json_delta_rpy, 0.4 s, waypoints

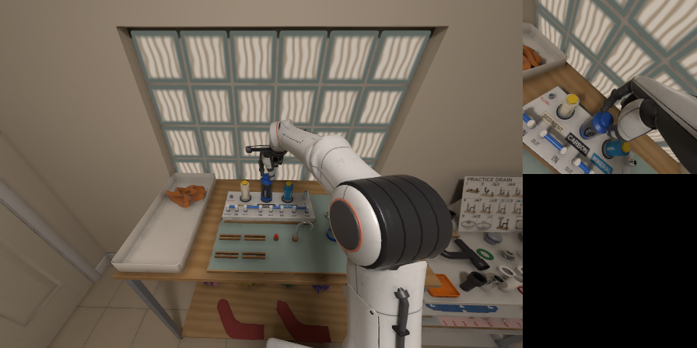R 703 278 201, 0 1 -100, 94 34 0, 7, tips 3 47 176, 39 88 178, 9 63 99, -14 58 89, -31 57 79. Base. Camera 28 174 697, 80 16 -58, 19 -98 0

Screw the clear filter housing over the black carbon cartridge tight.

{"arm": {"position": {"x": -0.1, "y": 0.2, "z": -0.3}, "rotation": {"roll": -0.4, "pitch": 0.1, "yaw": -0.3}, "grip": 0.00, "thumb": {"thumb_x": 18.2, "thumb_y": 2.3, "thumb_z": -2.0}, "index": {"index_x": -14.9, "index_y": -3.5, "index_z": -2.1}, "middle": {"middle_x": 0.0, "middle_y": 0.0, "middle_z": -0.4}, "ring": {"ring_x": 0.0, "ring_y": 0.0, "ring_z": 0.2}, "little": {"little_x": 0.5, "little_y": 0.5, "little_z": -0.5}}, "base": {"forward": 0.6, "left": 0.6, "turn_left": 0.0}}
